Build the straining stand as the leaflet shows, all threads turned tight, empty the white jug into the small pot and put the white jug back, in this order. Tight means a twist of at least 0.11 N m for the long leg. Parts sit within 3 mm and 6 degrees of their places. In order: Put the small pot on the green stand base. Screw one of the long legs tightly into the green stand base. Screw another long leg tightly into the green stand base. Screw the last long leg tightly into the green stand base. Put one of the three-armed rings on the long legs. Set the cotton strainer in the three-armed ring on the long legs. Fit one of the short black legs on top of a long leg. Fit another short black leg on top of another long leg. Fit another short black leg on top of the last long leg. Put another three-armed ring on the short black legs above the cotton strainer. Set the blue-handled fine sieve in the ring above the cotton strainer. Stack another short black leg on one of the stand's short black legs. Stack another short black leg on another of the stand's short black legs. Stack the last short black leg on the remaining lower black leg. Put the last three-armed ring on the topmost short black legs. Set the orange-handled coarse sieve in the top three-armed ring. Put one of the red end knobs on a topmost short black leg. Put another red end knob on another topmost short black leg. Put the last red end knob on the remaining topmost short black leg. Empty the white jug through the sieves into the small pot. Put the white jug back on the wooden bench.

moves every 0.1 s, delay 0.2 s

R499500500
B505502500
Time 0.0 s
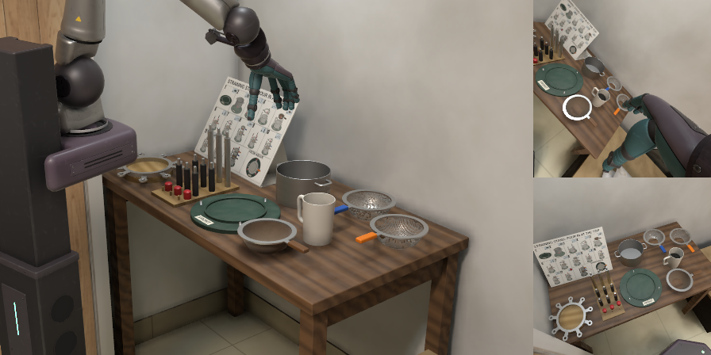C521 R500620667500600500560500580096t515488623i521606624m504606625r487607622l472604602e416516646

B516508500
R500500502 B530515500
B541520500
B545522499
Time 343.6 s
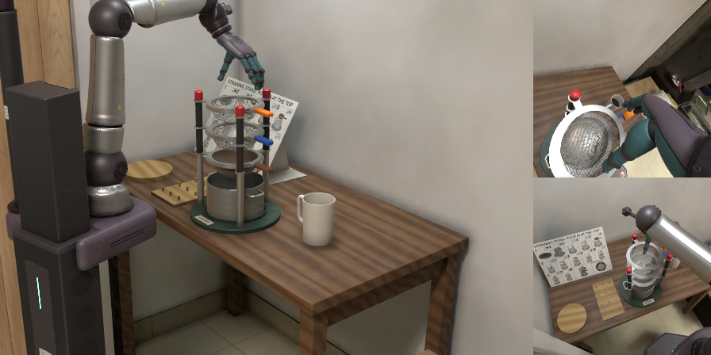C521 R486628763494600506593508464096t515488623i521605624m504606625r488607621l472604602e410575696

R564516452524484496500
R560519454526482495500
R556522457527483495500
R553527458527484496500
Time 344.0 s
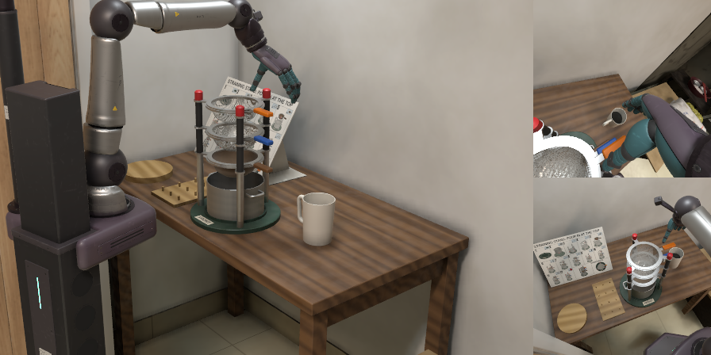C521 R509632748492597523597513479096t515488623i521605624m504606625r488607621l472604602e411575691

R551532459527484497500
R549541460528483498500e565517485
R547550461531482499500
R543560463533482501500
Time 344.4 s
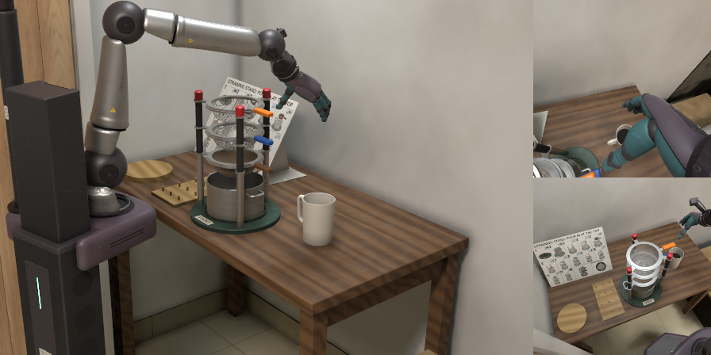C521 R526641735487586549599513503096t515488623i521605624m504606625r488607621l472604602e421576690

R537568467534482502500
R530574473533483505500
R523579479533483507500
R516580485531484509500
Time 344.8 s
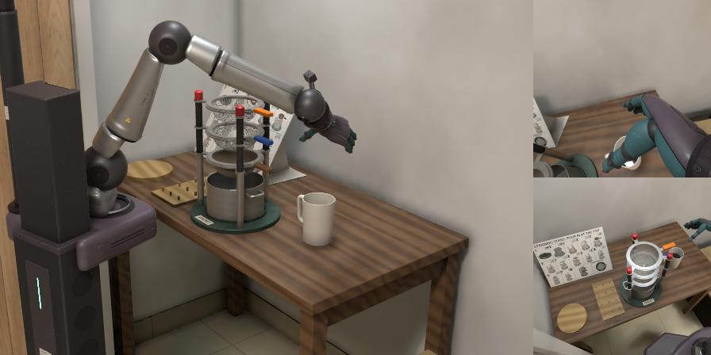C521 R541659724473565571596509528096t515488623i521606624m504606625r488607621l472604602e449588680

R511580489529484510500
R507578493527485512500
R504576495525486513500
R501567497521489513500
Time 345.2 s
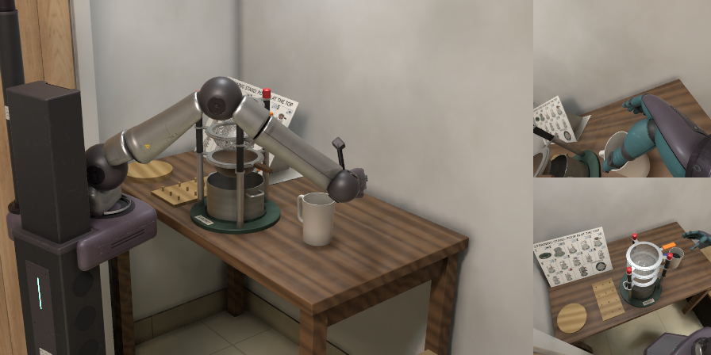C521 R548685718453533582587503548096t515488623i521606624m504606625r488607621l472604602e476618666

R499551498516492510500
R498532500510495507500
R499515500
hold
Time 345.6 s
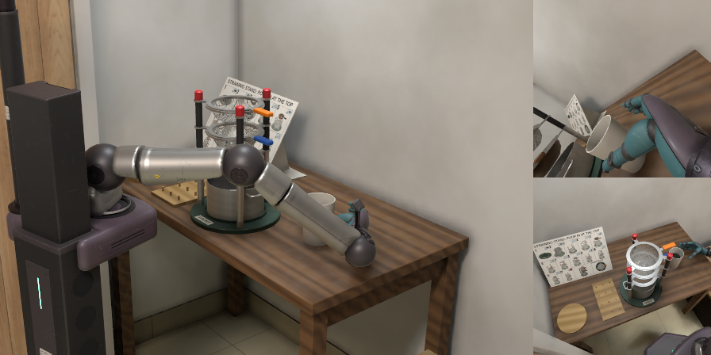C521 R549707717439505579579501561096t515488623i521606624m504606625r488607621l472604602e487655663

hold
hold
hold
hold
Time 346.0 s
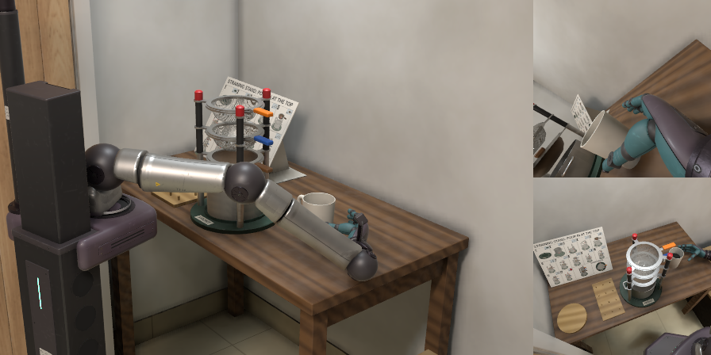C521 R548711717437499578578500563096t515488623i521606624m504606625r488607621l472604602e487663663

R498499500
R497499501
hold
hold
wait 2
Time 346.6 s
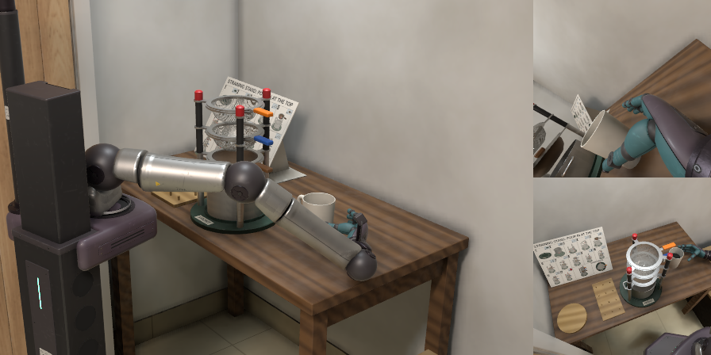C521 R548711717437499578578501563096t515488623i521606624m504606625r488607621l472604602e487663663

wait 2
R497500502
R495501504500499499500
R490502509
R486504514
R482504519e501484507
R479504523
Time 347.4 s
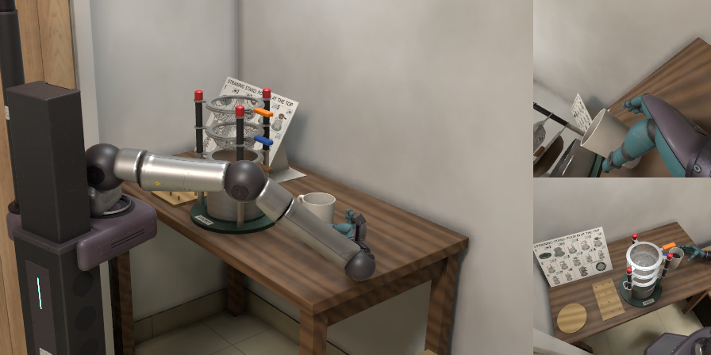C521 R547711718437500577577500563096t515488623i521606624m504606625r488607621l472604602e487662664

R479504524
R481503522
R485502516
R490500510
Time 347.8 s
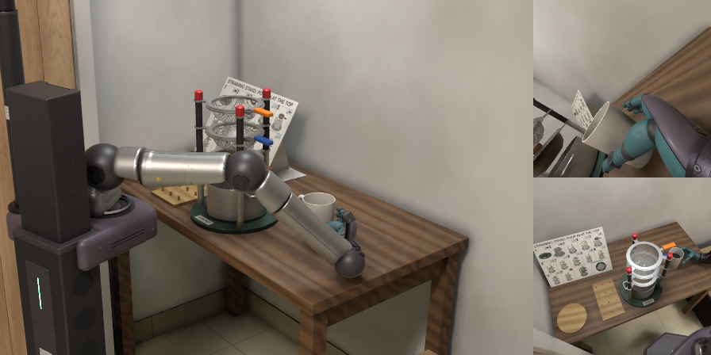C521 R541713726437500577577500563096t515488623i521606624m504606625r488607621l472604602e488656666

R494500505
R497499502
hold
hold
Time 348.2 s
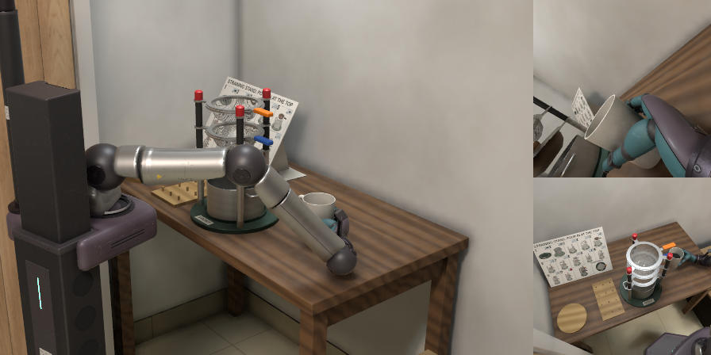C521 R537714730437500577577500563096t515488623i521606624m504606625r488607621l472604602e488654667

hold
Rt500512501i500488501m500488500r500488500l500491505
hold
Rt500512501i500489500m500488500r500488500l500492504
Rt500501501i500502500m500503500r500498500l500498501
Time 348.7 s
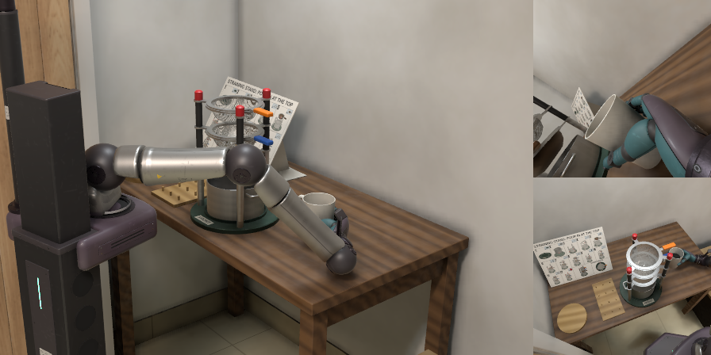C521 R537714730436500577577500564088t515495624i521597626m504599625r488599622l472600605e488653667

Rt500511502i500498501m500503500
Rt501523502i499491502m500499500
Rt501527501i499487502m500495500r500497500
Rt501525500i499485502m500493500r500494501l501498501
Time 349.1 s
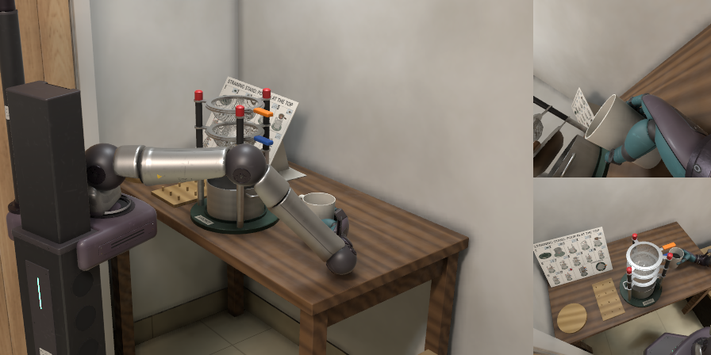C521 R537714730436500577577500564082t515500625i521596626m504597625r488595622l472596607e488653667

Rt501525499i500483501
R499497500
R499494500m500495500l500498501
R498490500i500486501r500496500
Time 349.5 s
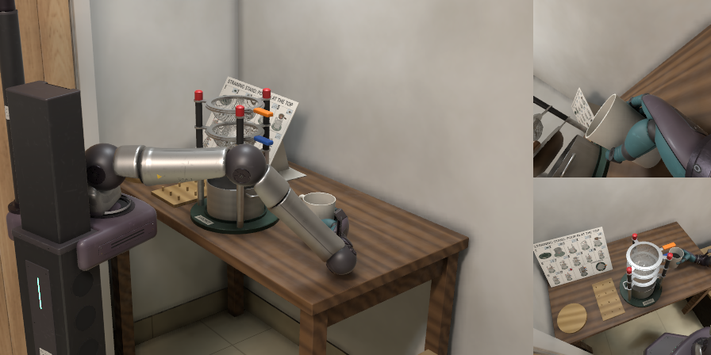C521 R537714730437500577577500563079t515501625i521595626m504595626r487594622l472595607e488653667

R498483501
R498477502500501500500
R497469503
R496462505500502499500
